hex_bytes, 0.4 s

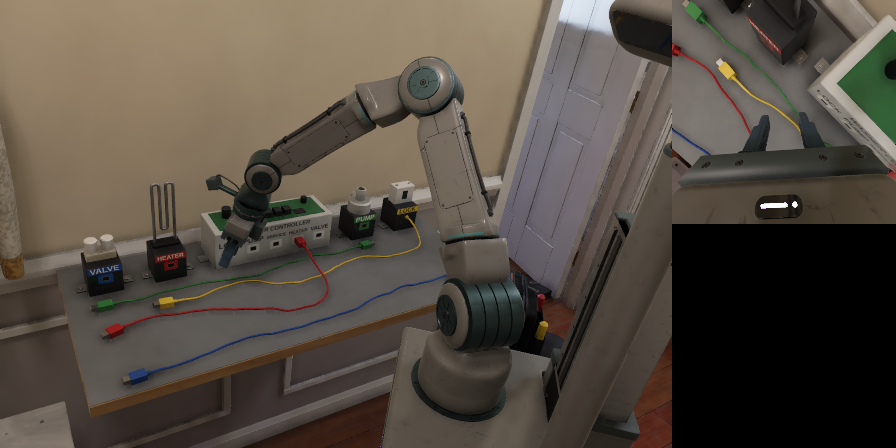R -159 696 1027, -31 95 6, 19 0 98, 41. Base. Camera 779, 5 50 86, 99 -10 0

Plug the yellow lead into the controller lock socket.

A455608E4918818486A12800800800
